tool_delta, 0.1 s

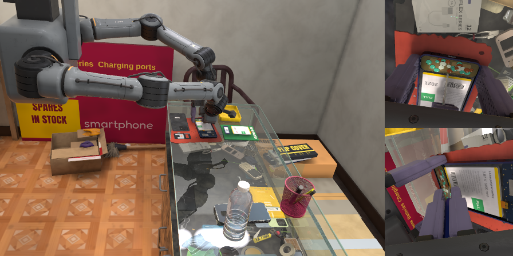R 123 720 1345, -12 71 69, 4 70 -71, 9. L 114 747 1384, 2 99 -11, 98 0 18, 75. Base. Camera 1723, 5 50 87, 100 -9 0

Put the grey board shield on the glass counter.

R497493504502500499491 L496499500500499500495 B500500500
